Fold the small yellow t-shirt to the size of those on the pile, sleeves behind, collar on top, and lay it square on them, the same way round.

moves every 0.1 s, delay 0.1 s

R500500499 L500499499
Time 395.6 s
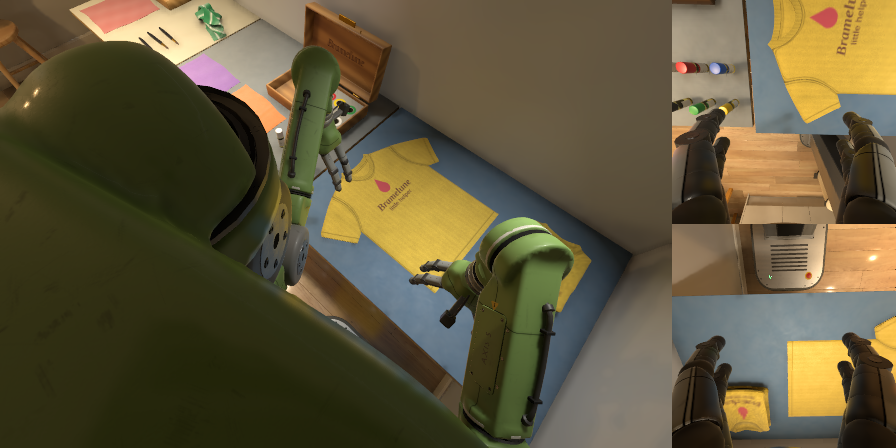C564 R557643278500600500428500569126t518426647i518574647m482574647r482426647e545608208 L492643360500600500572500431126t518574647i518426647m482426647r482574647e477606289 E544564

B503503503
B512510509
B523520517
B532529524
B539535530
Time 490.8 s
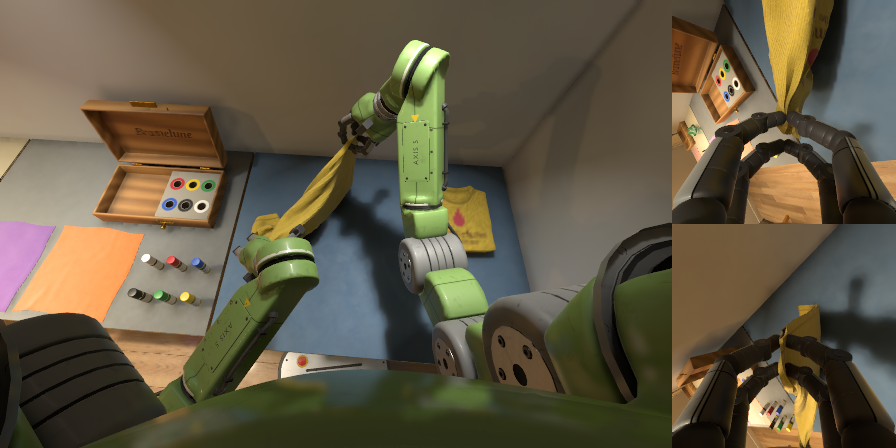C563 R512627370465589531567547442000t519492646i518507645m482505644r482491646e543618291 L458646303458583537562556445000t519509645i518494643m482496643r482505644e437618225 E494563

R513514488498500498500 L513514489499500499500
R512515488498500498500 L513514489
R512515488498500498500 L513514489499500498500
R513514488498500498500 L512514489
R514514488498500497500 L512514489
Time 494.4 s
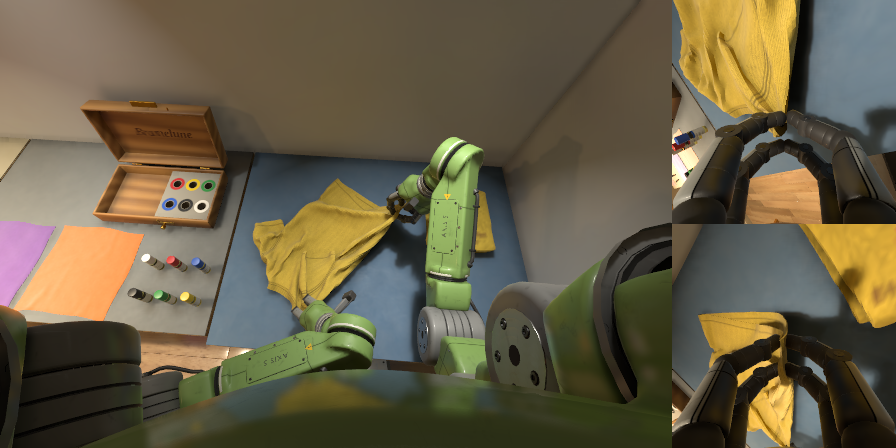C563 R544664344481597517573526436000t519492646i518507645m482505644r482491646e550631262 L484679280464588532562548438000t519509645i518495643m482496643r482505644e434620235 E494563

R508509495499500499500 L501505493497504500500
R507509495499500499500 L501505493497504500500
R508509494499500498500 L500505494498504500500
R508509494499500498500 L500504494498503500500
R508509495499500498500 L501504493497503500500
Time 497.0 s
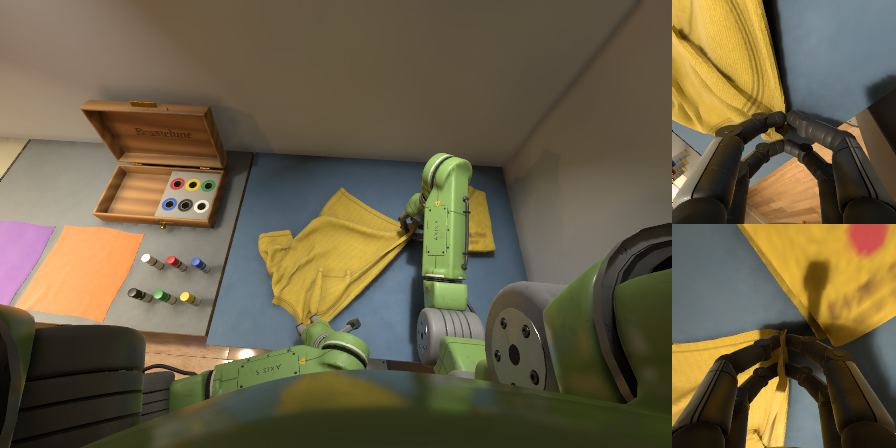C563 R555679338500600500575500434000t519492646i518507645m482505644r482491646e550631262 L486687269472593525546536419000t519509645i518495643m482496643r482505644e429620236 E494563

R492498508494500494500
R492499508495500494500
R492500508495500494500
R492502507494500493500
R492503508494500493500
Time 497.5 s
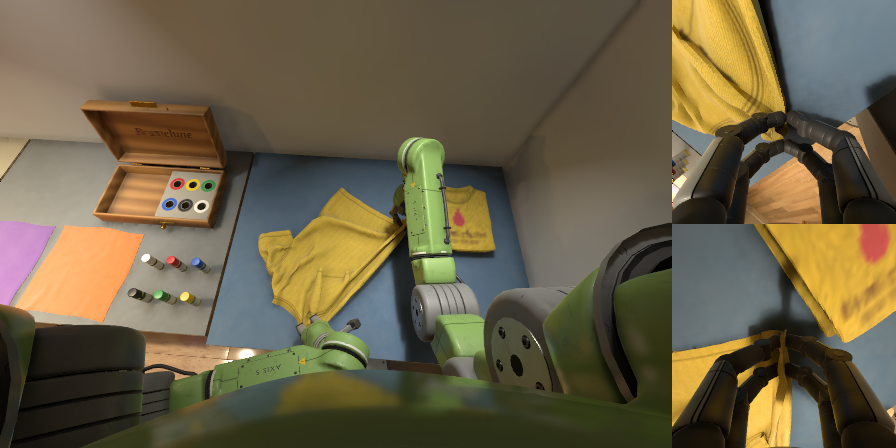C563 R551678342512599489574484435000t519492646i518507645m482505644r482491646e548628272 L486687269472593525546536419000t519509645i518495643m482496643r482505644e429620236 E494563

R492504508495500493500
R492505507495500493500
R492505507495500494500
R492505507495500494500
R493505506495500494500
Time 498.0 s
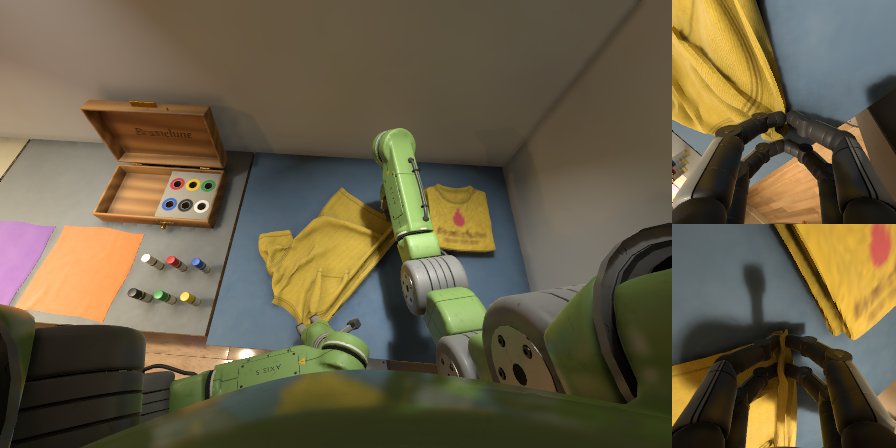C563 R547681347525594478571467438000t519492646i518507645m482505644r482491646e544624283 L486687269472593525546536419000t519509645i518495643m482496643r482505644e429620236 E494563

R493506506496500495500
R494506506497500495500
R494507505496500495500
R495507505496500496500
R497504503
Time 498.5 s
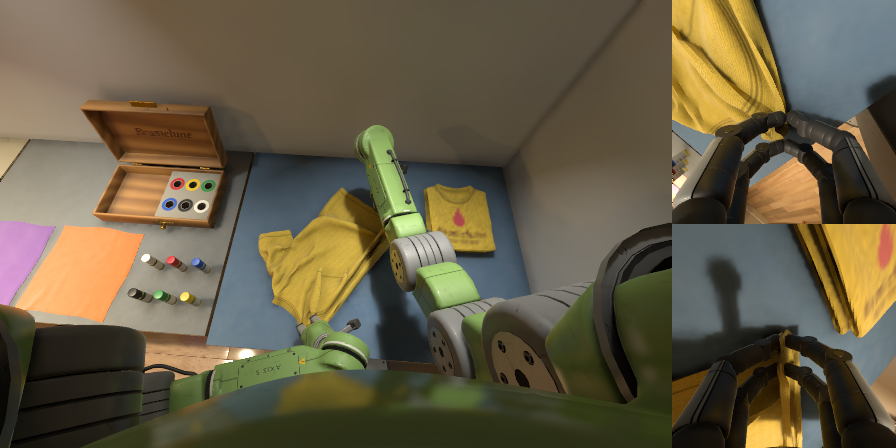C563 R544685350534589469567454441000t519492646i518507645m482505644r482491646e540621293 L486687269472593525546536419000t519509645i518495643m482496643r482505644e429620236 E494563

hold
hold
hold
R500499499t500513494i500481491m500484492r500519490 Lt500478488i500526484m500525484r500474484
R500498499t500506497i500490496m500493497r500511495 L500499499t500489495i500513494m500512494r500487494
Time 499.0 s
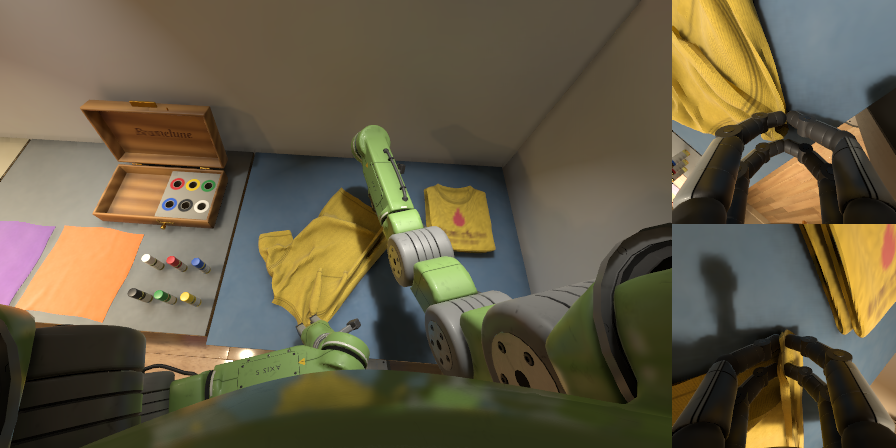C563 R543686350535588469566453442000t519492646i518507645m482505644r482491646e539621295 L486687269472593525546536419000t519509645i518495643m482496643r482505644e429620236 E494563

Rt500496500i500503500m500506501r500498499 Lt500502500i500496502m500495502r500504501
R501498500t500496501i500505501m500508502r500497500 L500498499t500505501i500491503m500490503r500509503
Rt500490501i500512501m500514502r500491500 Lt500510501i500485503m500486503r500513502
R500498499t500495501i500507501m500508502r500495501 L500498499t500505501i500491502m500493502r500507502
Rt500493500i500508500m500509501r500492501 Lt500507501i500491501m500491501r500508501
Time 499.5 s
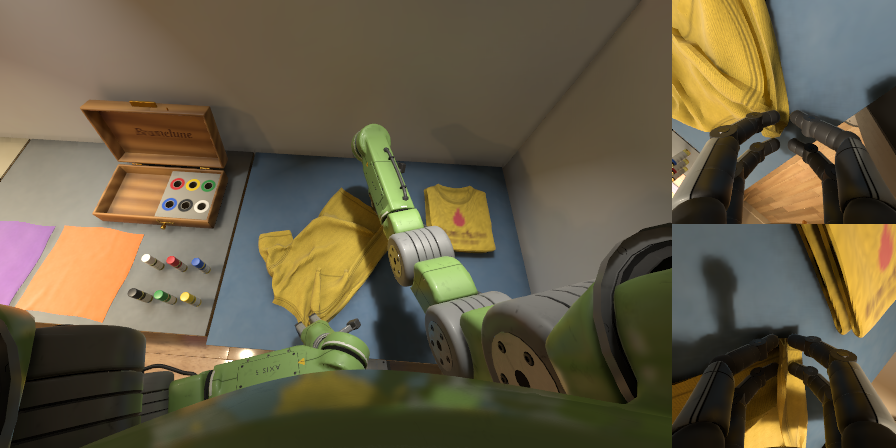C563 R543685350535588469566453442013t519485647i518514646m482514646r482486646e539620295 L486687268472593525546536419015t519516646i518485646m482486646r482515646e429620236 E494563

R500498499t500498500i500502500m500502500r500497500 L500499499t500502500i500498500m500496500r500503500
R500498499t500493500i500507500m500507500r500493500 L500499499t500507500i500494500m500492500r500507500
R500498499r500494500 L500498499t500506500
R500498499 Lt500504500
R500498499
